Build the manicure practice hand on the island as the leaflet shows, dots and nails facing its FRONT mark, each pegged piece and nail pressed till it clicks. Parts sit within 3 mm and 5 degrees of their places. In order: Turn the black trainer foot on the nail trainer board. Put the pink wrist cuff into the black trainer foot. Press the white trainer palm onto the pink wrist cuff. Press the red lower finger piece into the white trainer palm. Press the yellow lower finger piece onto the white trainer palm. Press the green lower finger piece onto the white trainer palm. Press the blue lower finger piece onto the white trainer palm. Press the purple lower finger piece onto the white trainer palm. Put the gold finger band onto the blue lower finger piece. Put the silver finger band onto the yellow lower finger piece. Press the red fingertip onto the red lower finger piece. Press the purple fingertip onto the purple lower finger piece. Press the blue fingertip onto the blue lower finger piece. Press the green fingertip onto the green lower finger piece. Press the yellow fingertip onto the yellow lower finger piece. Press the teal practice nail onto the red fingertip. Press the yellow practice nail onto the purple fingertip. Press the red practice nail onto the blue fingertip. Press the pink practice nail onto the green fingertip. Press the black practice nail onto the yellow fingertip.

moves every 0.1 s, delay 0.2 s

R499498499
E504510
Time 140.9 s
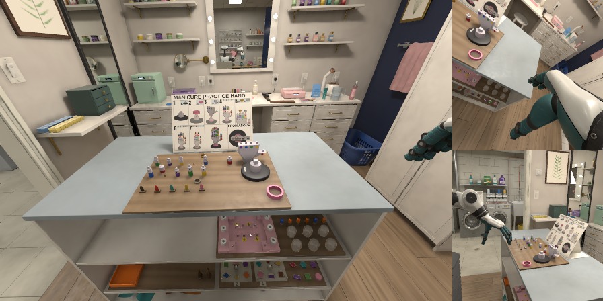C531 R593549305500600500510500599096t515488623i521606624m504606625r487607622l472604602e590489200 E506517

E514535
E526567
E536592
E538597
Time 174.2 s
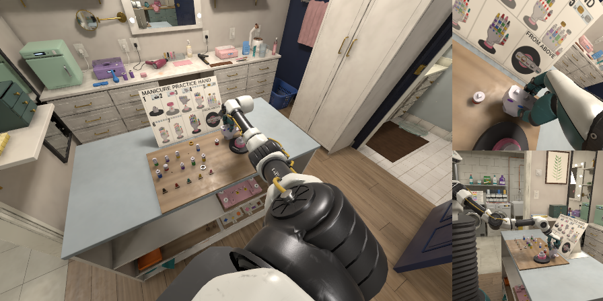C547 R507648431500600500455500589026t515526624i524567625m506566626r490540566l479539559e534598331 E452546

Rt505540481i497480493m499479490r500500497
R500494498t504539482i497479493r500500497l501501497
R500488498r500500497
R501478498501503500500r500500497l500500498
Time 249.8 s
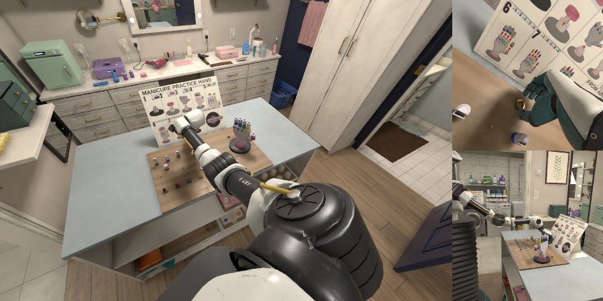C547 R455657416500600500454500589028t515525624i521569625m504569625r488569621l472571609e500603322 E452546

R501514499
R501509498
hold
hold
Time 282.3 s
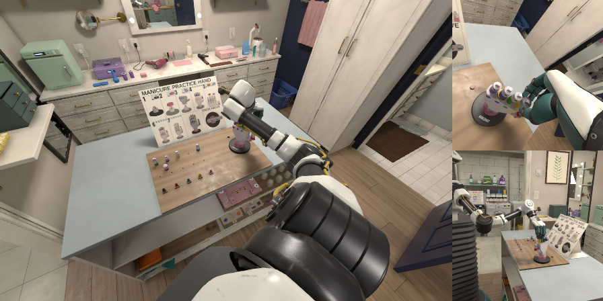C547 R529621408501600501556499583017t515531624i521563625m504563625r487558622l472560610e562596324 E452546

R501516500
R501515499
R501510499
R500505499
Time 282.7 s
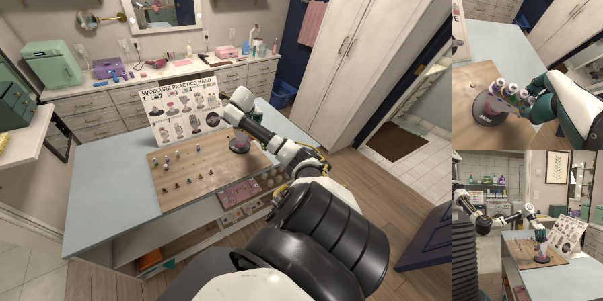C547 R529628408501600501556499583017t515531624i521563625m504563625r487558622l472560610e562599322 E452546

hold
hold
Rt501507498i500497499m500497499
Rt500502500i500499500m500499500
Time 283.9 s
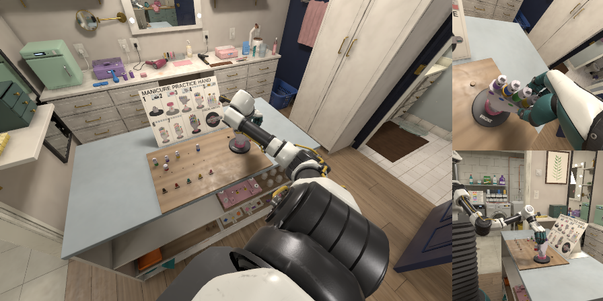C547 R529630408501600501556499583028t515525625i522568625m504568625r487567622l472569610e562599322 E452546

R499484499i499500500
R500473499
R500465499
R500466499
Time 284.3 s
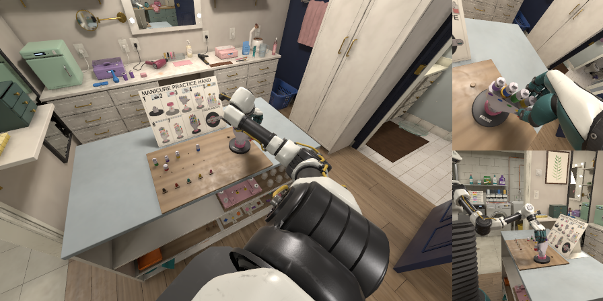C547 R529624408501600501556499583028t515525625i521568625m504568625r487569622l472571610e562597323 E452546

R499474498
R500485499
hold
hold
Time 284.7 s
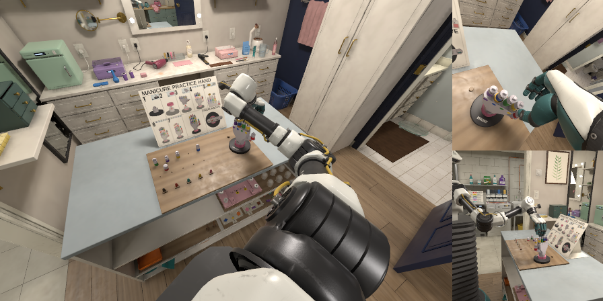C547 R529614408501600501556499583029t515525625i521568625m504568625r487569622l472571610e563592326 E452546

hold
Ri500501500
Rt500496501i500506502m500497498r501499500
Rt499485502i498518502m501484487r501487493l501494498
Rt500473501i496529500m502478470r502474476l505477488
Rt500469498i495529497m502481460r502472455l507468469
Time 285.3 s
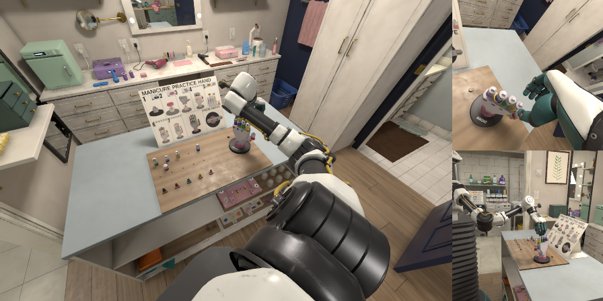C547 R529614408501600501556499583030t515524625i521570626m504568624r487569622l472571610e563592326 E452546

Rt501478496m501493469r502484458l505477459
Ri498508497m500499483l501491467
Rm500499491r500502488l500500484
Rr500502495
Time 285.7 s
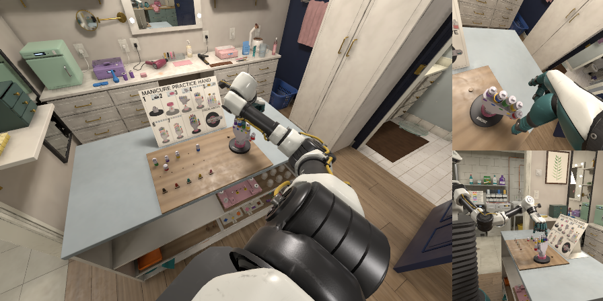C547 R529614408501600501556499583066t515492624i516602625m506544583r490538578l479539579e563592326 E452546

Ri500503499r500500498l501500498
Rr500500499l500500498
Rr500500499l500500498
Rl500500498
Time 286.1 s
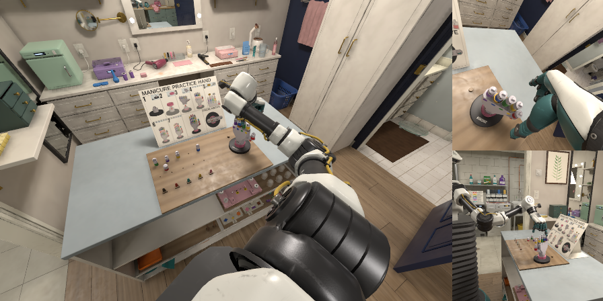C547 R529614408501600501556499583070t515488623i515602625m506543574r490540567l479539563e563592326 E452546

R498497498t500514502i500492501
R494493497500497499500t500518502i500488501
R487490494500493498500i500489500
R473493489500489497500t500511500i500494499
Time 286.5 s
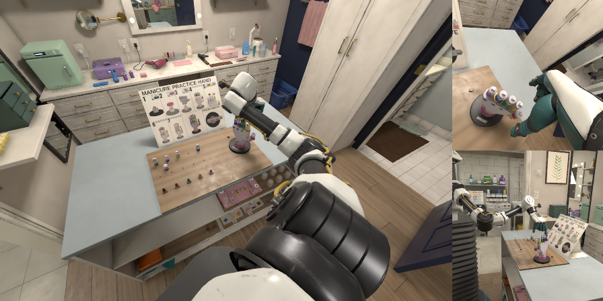C547 R529614408501600501556499583060t515495624i515598626m506543574r490540566l479539560e563592326 E452546

R460498485500487497500t500512499i500492499
R450504481500486497500t500513500i500488500
R447507480500485496500t500511500i500489500
R446511479499484496500t500509500i500488500
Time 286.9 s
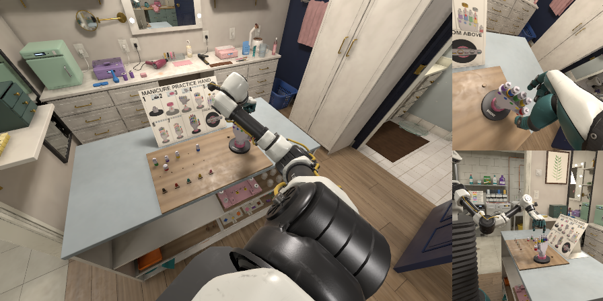C547 R517612404504600501543497590037t515512624i515586625m506543574r490540566l479539560e555599326 E452546

R447512480499484496500t500499500i500498500
R447514480499484496500t500508498i501490498m500500498r500501498l500501498
R448514480500485496500t500502500i500495500m500501500r500501500l500500499
R448515479500486497500t500503500m500500501
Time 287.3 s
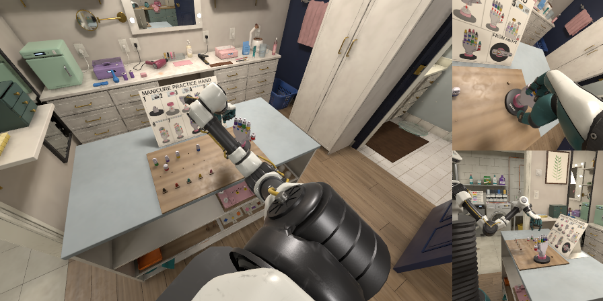C547 R497617396510600502522496597024t515520624i515575625m506543574r490540566l479539560e532612320 E452546

R449516479500487498500t500504500i500495500m500500501r500499500
R449518479500488498500t500499500i500499500r500499500
R450519480500488497500t499499500i499500500
R450520480500486497500
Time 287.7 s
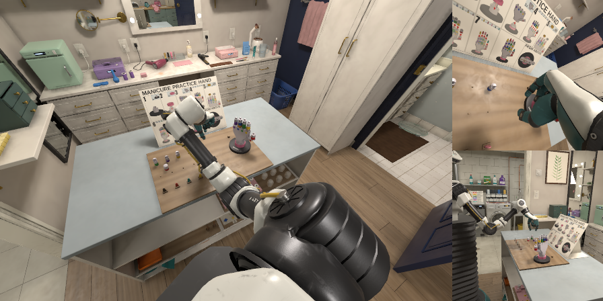C547 R474625388514599504501496600014t516526624i516568625m506543574r490540566l478539559e508620307 E452546

R450520480500485497500
R451522480500485497500
R451523480500485497500
R452524481500486497500
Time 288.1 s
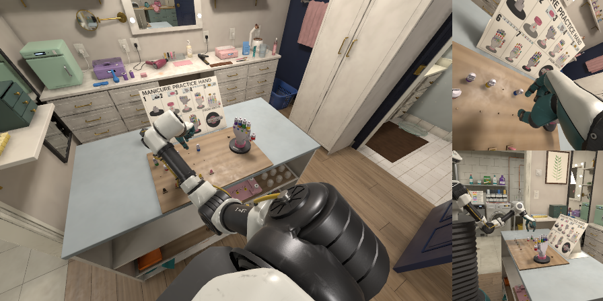C547 R457632382517598506484497599017t515524624i515569625m506543574r490540566l478539559e498620299 E452546

R454525481500487497500
R459528483500488498500
R467528486500489498500
R480524491500491498500
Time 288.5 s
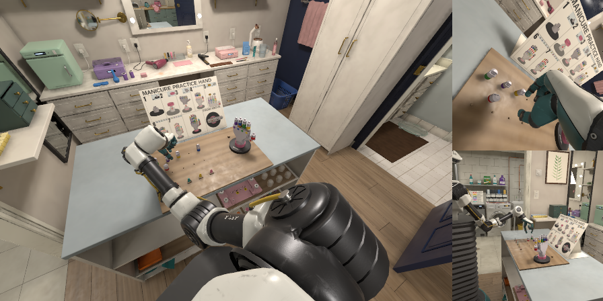C547 R437644374521597509464499593017t515524624i515569625m506543574r490540566l478539559e486619289 E452546

R492517495500494499500
R499509498500497500500
hold
hold
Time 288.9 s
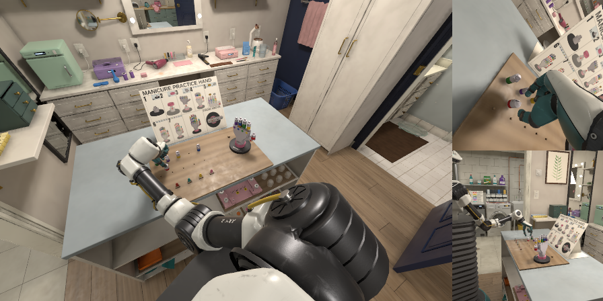C547 R432652372522597511456500590017t515524624i515569625m506543574r490540566l478539559e485619287 E452546

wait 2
R500503500
R501509501500501500500
R501515501
R501518500
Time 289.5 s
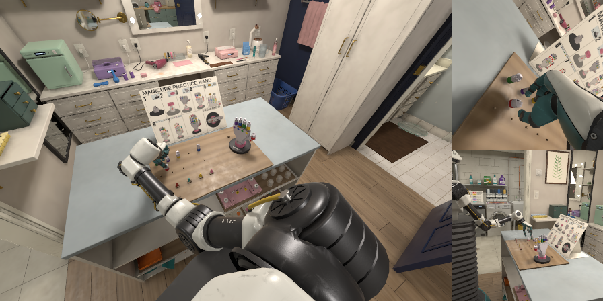C547 R431653372522597511455500590017t515524624i515569625m506543574r490540566l478539559e485619287 E452546

R500517499
R500513499
R500507499
hold
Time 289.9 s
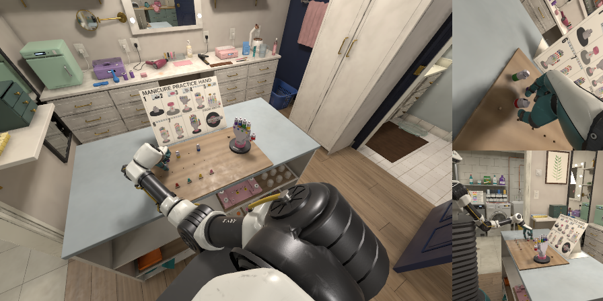C547 R432661373522597511456500590017t515524624i515569625m506543574r490540566l478539559e486619288 E452546

hold
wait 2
Rt500504500i500495500
hold
Rt500504500i500495500
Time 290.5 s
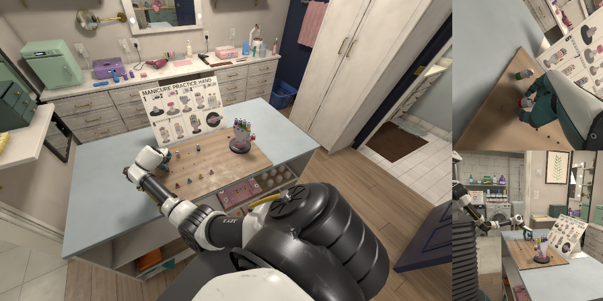C547 R432662373522597511456500590017t515524624i515569625m506543574r490540566l478539559e486619288 E452546

Rt500504500i500495500
Ri500495500
Rt500503500i501494500
Rt501504499i501494498
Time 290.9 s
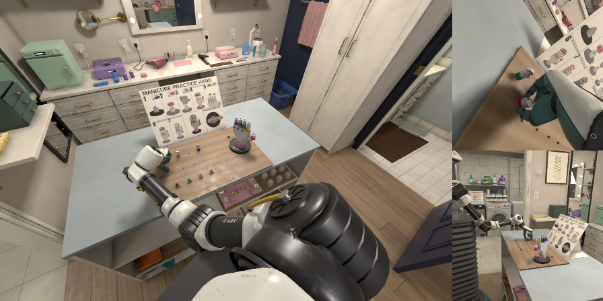C547 R432662373522597511456500590009t515529624i515563626m506543574r490540566l478539559e486619288 E452546

Rt502515495i503484494m500500498r500501498l501501498
Rt503526490i505475489m500500497r500500497
Rt503529489i505473488m500500497r500500497l501501497
Rm500500497r500500497
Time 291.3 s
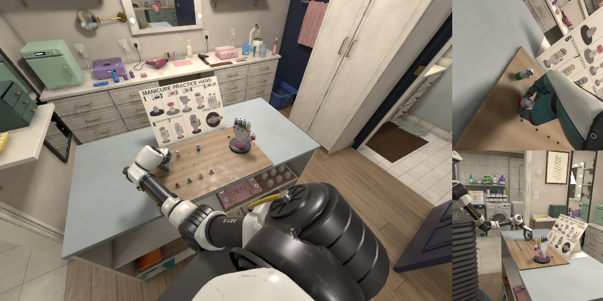C547 R432662373522597511456500590007t515529624i516560625m506544574r490540565l479539559e486619288 E452546

Rt503525491i505476490m500500497r500500497l500500498
R500495498t502517495i503484494m500500497r500500497l500500498
R500489498t501513496i502488496m500500497r500500497l500500498
R500479499500499500500m500500497l500501498
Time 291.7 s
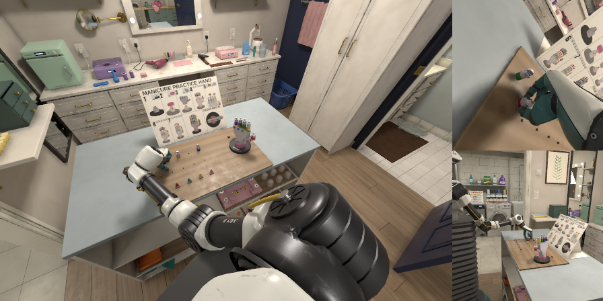C547 R432662373522597511456500590006t515530624i516560625m506544569r490540561l479540555e486619288 E452546

R500468499499496500500m500500497r500501497l500501498
R504458501497492499500m500500497l500501498
R511450503496487498500
R521449506494483496500t501514496i502486495m500501498r500501499l500501499
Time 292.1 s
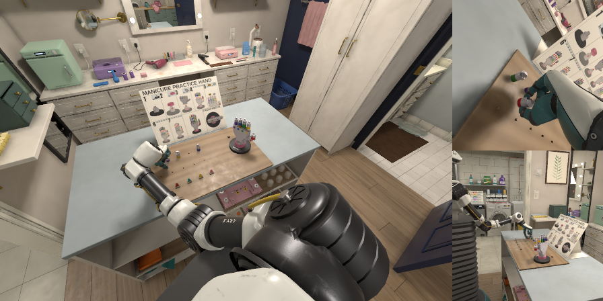C547 R432655373522597511454500589007t515530624i516560625m506544566r490540558l478541553e486619288 E452546

R533456509493480496500t502517495i503483494m500501498l500501499
R542465512492478496500t502520493i503480492r499501499
R550475515492478496500t503523492i504478491r499501499
R554482515493480496500t503526490i505475489
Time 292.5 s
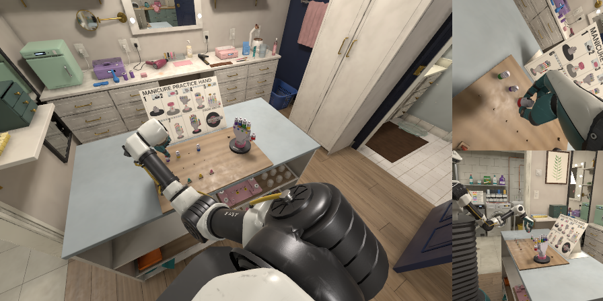C547 R441636376523597508434509575007t515530624i516560625m506545563r490542557l478542551e492618299 E452546

R556485516493481496500t503528489i505473487r500501500
R555485515493481496500
R556485516493481496500
R555487515493483497500t504528489
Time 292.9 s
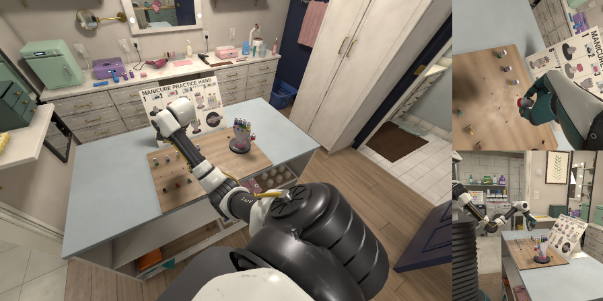C547 R459630381526596507419518555006t515531624i516560625m506545563r490542556l478542551e507617310 E452546

R556487515494484497500
R556488515495484498500
R556487515497484500500
R556488514498482504500
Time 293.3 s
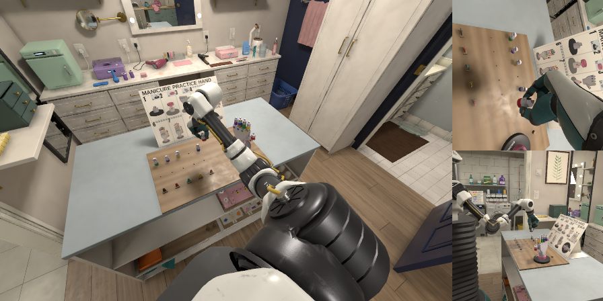C547 R483624388530595506408527529006t514531624i517560625m506545563r490543556l478542551e538605326 E452546

R555489512499479507500
R554489512500476509500t506528489
R554489512501474510500
R554490513502472511500
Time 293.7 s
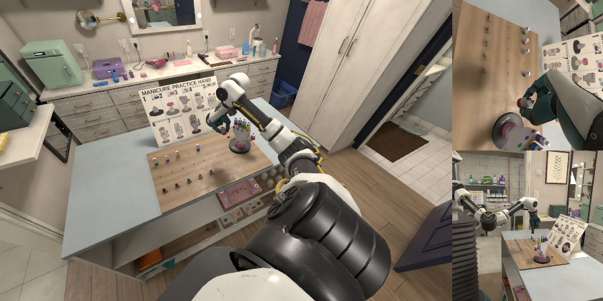C547 R502621393525596510403524507006t514531624i517560625m506545563r490543556l478542551e560590329 E452546

R556492514502471511500
R554497514502472512500
R545508510502472511500
R534518506501473510500
